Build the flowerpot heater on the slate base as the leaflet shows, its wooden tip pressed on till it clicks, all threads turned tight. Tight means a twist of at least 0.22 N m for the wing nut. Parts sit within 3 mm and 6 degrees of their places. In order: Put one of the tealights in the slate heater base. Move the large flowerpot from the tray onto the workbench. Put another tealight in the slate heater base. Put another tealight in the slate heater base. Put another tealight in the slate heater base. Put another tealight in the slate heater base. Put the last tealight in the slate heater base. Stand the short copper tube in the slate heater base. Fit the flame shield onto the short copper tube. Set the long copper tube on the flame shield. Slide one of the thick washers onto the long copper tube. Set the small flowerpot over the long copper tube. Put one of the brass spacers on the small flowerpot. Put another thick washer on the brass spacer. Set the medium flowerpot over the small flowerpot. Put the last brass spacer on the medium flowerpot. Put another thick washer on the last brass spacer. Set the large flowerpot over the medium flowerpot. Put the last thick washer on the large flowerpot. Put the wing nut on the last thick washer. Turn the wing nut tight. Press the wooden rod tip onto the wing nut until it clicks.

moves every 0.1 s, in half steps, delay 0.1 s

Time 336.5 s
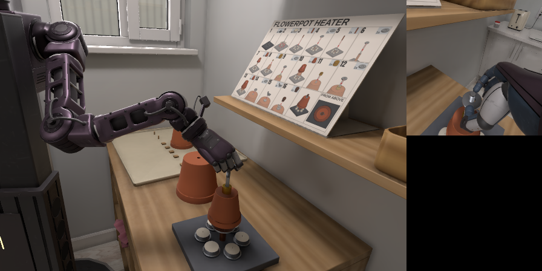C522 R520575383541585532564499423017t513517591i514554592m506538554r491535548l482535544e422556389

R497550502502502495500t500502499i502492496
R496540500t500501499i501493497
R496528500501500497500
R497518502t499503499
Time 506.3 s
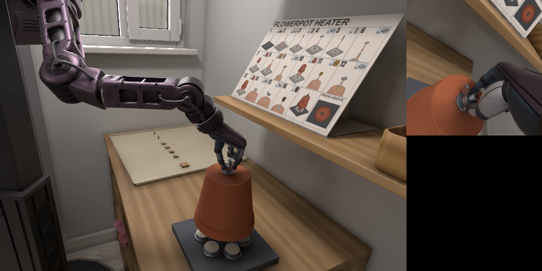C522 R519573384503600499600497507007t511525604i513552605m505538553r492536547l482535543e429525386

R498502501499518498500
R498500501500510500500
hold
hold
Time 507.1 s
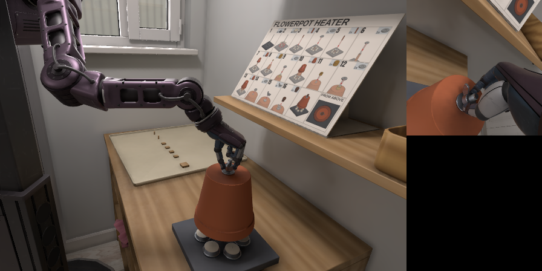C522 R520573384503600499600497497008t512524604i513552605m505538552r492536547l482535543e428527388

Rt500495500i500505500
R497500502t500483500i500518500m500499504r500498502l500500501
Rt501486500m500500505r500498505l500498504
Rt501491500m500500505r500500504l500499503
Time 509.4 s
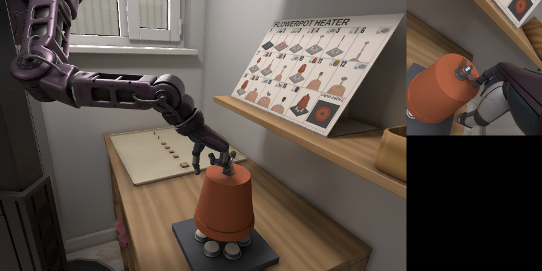C522 R507571375501600497599499513033t512508605i513571606m505537562r492533555l482532550e418523381

R485500547497494499500
R507500556499492498500e507516517
R527500547499492498500e529512518
R538500531497494499500
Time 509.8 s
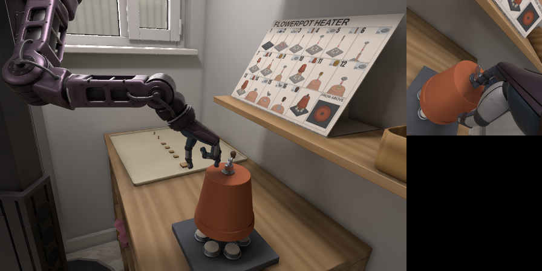C522 R504572384503600496598498517033t512508605i513571606m505537562r492533555l482532550e414526382

R543498515497494499500
R541498500497494499500
R535498485497494499500
R526498474496494498500i499502499
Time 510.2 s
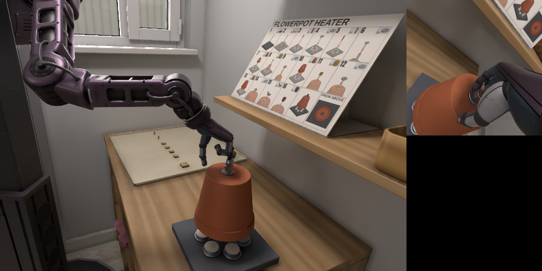C522 R513572387503600494598498522032t512508605i513569606m505537562r492533555l482532550e423525384

R513498463498492497500
R498498460498492497500i499503499
R481498462497494499500i499503500
R465498471497496499500i499501500
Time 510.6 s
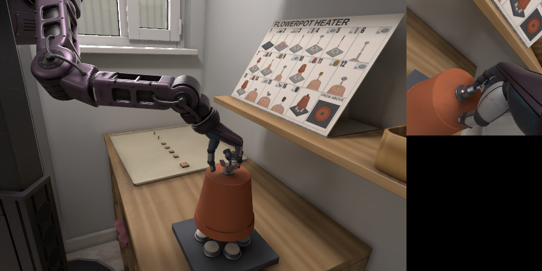C522 R517572380505600493596497528034t512508605i513571605m505537562r492533555l482532550e427522383

R458498487497494499500i499499500
R456498504496494498500i499496500
R463500521497494499500
R473500534499494498500i500494501
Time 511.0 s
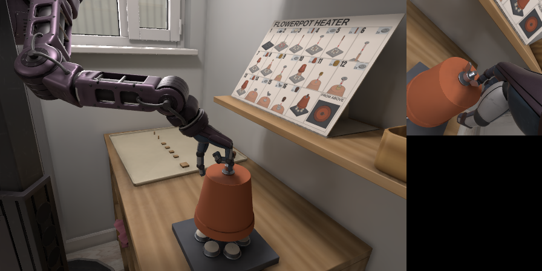C522 R510572377506599491595497532036t512508605i512575605m505537562r492533555l482532550e420522380

R489500541499492498500i501494501
R502500545497492499500i502494501
R519500538497492499500i502495500
R533500525497492499500i502498500
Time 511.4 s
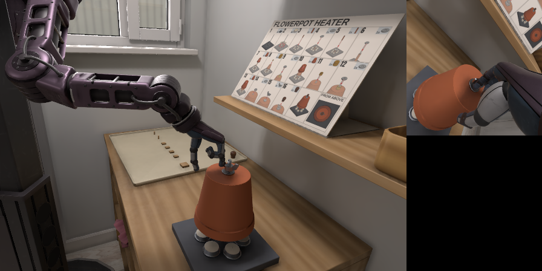C522 R507572383508599490593496536032t513508605i511569606m505537562r492533555l482532550e417524381

R540500510497492499500i502501500
R540500493497494499500i501504500
R530498476499494498500i501505500
R519498464498494497500i500506500
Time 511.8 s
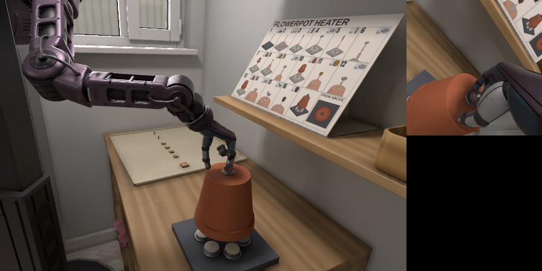C522 R515572385509599489591497541030t513508605i514565605m505537562r492533555l482532550e425522382

R502498460496494498500i499506500
R487498461496494498500i498504500
R471498468497494499500
R460498482497494499500
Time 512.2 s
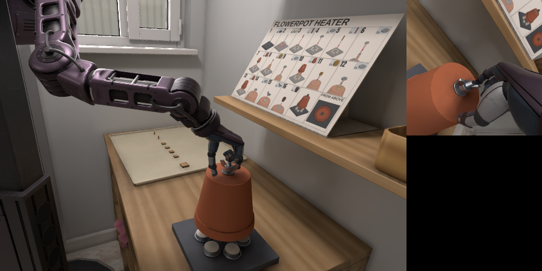C522 R517572378511599488589496546034t513508605i514574605m505537562r492533555l482532550e427520381

R456498500497494499500i499497500e462510494
R461498516497494499500i499495500
R471500530497492499500i500494500
R482500540497492499500i501493500
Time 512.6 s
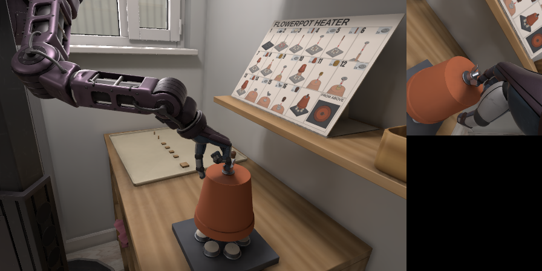C522 R509572376512598487587496549036t513508605i511575605m505537562r492533555l482532550e420521379

R497500543499492498500i502493500
R514500540499492498500
R531500531497492499500i502499500
R539502517497494499500i502502500
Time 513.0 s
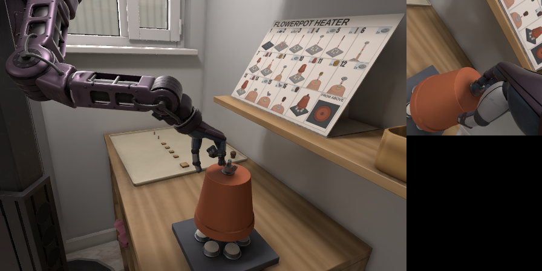C522 R508572383514598486584496554031t513508605i512567605m505537562r492533555l482532550e419522380

R540500498497494499500
R535498480497492499500i501505501
R522498467496492498500i500506501
R508498461496494498500i499506501
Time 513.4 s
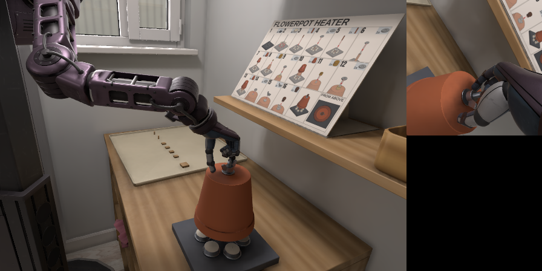C522 R517572383515598485581496559031t513508605i514566605m505537562r492533555l482532550e427521382

R491498459496494498500
R480498465i498500500
R482498480499498498500i498498499
R490498494i498496499
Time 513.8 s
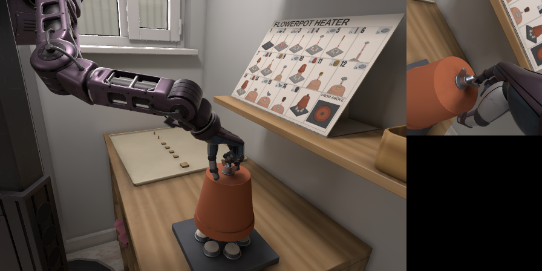C522 R516572375517597484578496562035t512508605i514575606m505537562r492533555l482532550e428519381

hold
Ri500495500
R497498502
R487496501498498501500i500495500
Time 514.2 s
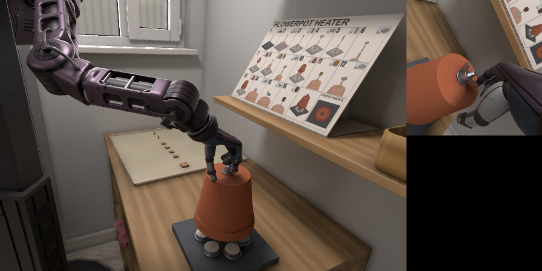C522 R516572374518597484578496563035t512508605i512573605m505537562r492533555l482532550e428519380

R470496501498496501500
R460496507497494499500i501495501
R460496518499494498500
R470498533499492498500i502495501
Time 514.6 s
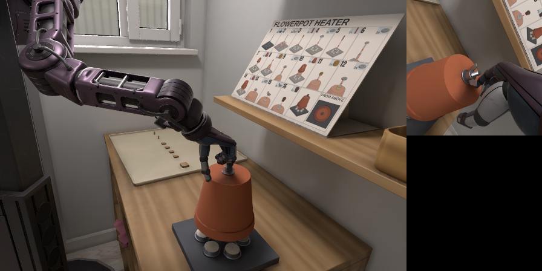C522 R511572374518597483576497564034t512508605i511572605m505537562r492533555l482532550e423519379

R487500542497492499500
R506500543497492499500
R521500537497492499500i501501500
R532500528499492498500i501503499
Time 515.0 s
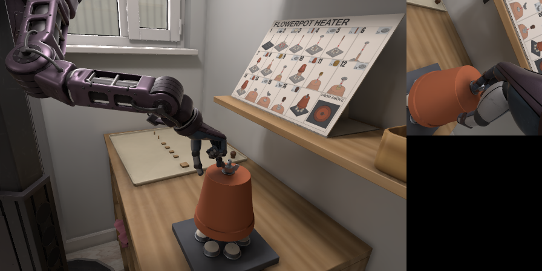C522 R508572381519597483573497568030t512508605i513565606m505537562r492533555l482532550e419520379

R539498512497494499500i500505499
R538498494497494499500i500506500
R534498479496494498500i499508500
R521498468498494497500i499508500
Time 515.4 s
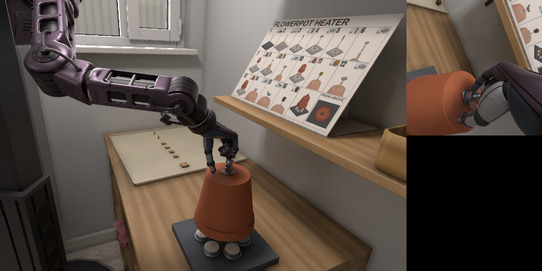C522 R516572383521596483569498572030t513508605i514565605m505537562r492533555l482532550e427520381

R505498460497494499500i499505500
R489498460497494499500i498502500
R474498466496494498500i498499500
R463498480496494498500i499496500
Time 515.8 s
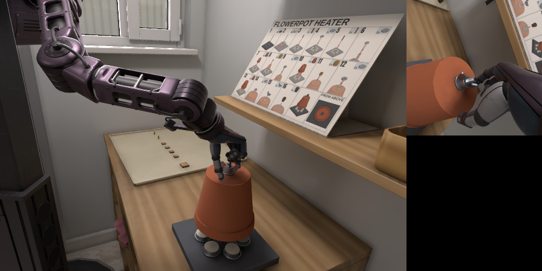C522 R518572376523596483566498575036t512508605i513576605m505537562r492533555l482532550e432517381

R457498497497494499500i499494500
R460498514497494499500i500493501
R466498529497492499500i501492501
R481500539499492498500i502492501
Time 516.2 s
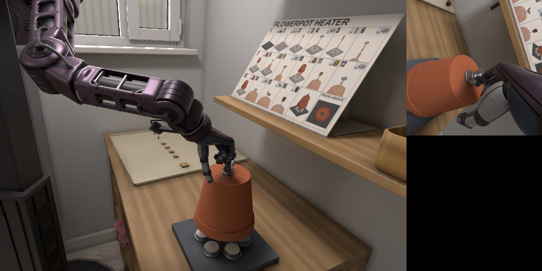C522 R511572374525595481562499578036t513508605i510576605m505537562r492533555l482532550e424518379

R495500544499492498500i503494500
R515500542497492499500
R529500532497492499500i502501500
R538500518497494499500i501504500
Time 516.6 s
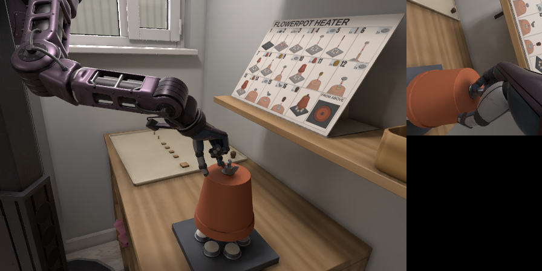C522 R510571381527594481558500581030t513508605i513565605m505537562r492533555l482532550e422520379

R539500501497494499500i500506500
R533500493i499508500
R519498494499498498500i498510501
R510500501499492498500i498512501
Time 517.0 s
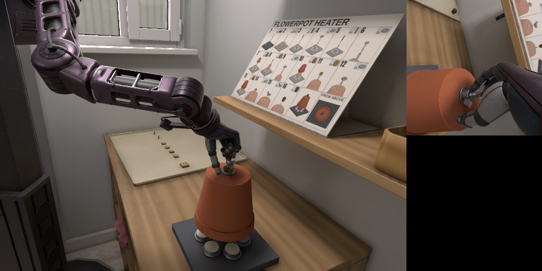C522 R517572382528594482554501584029t512508605i516563605m505537562r492533555l482532550e431518381

R509502511499478498500i497511500
R505504513500468500500
R498502508500466500500i498500500
R493498504499474498500i499496500
